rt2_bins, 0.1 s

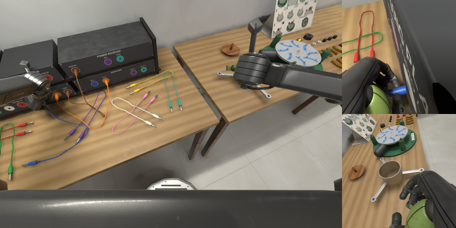R 523 -242 269, 71 23 -67, 17 -97 -17, 14, tips 17 27 106, 17 68 108, 6 44 74, -10 40 66, -22 39 59. L 529 622 54, 46 8 -88, 49 -85 18, 0, tips 14 -37 104, 19 -58 108, 7 -45 62, -10 -43 56, -22 -42 51. Base. Head 0 58. Camera 90 1 642, 52 0 -85, 0 -100 0

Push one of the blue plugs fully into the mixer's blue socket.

0 128 128 128 128 128 128 217 128 128 128 128 128 128 128 128 128 128 128 128 128 128 128 127 128 128 128 128 128 245 128 130 129 128 126 128 128 128 128 128 128 128 128 128 128 128 128 128 128 128
